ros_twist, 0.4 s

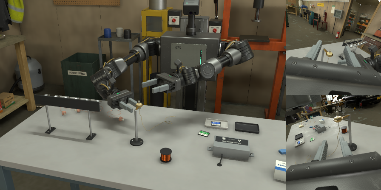R 803 -129 108, 50 86 -13, 87 -50 0, 35. L 811 -57 213, 78 -63 -1, -63 -78 0, 64. Camera 1859 236 656, -88 -27 -40, -29 96 -2

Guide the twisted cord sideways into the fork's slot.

right_twist: {linear: {x: -0.040, y: -0.069, z: 0.050}, angular: {x: 0.08, y: -0.05, z: -0.01}}
right_gripper: {position: 0.060}
left_twist: {linear: {x: -0.031, y: 0.025, z: 0.032}, angular: {x: 0.20, y: 0.26, z: 0.00}}
left_gripper: {position: 0.067}
